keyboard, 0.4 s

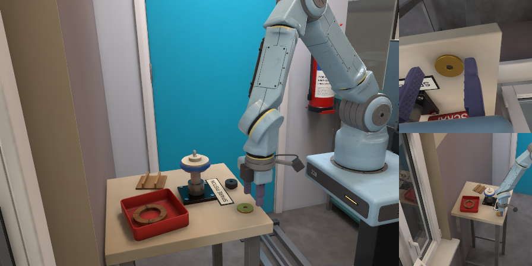R 127 404 685, -1 100 -1, 32 0 -95, 53. Camera 442, -1 32 95, 100 4 0

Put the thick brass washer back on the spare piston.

> a18 f13 s1 l1 x3
